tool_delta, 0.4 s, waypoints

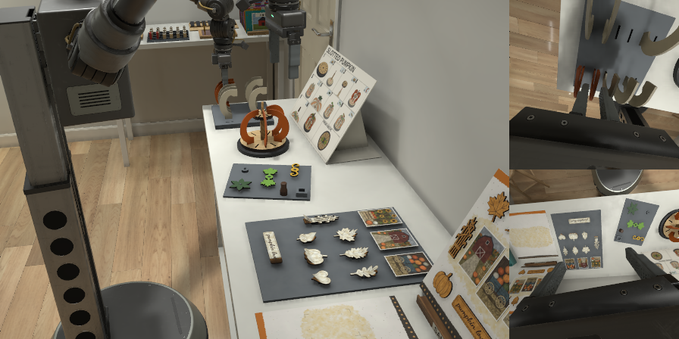R 55 341 1092, 0 100 0, -29 0 96, 110. L -129 653 1886, 0 100 1, 15 1 -99, 20. Base. Camera 783, -1 48 88, 100 2 0

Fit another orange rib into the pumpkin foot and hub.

R500500500 L500500512500500500500 B500500500
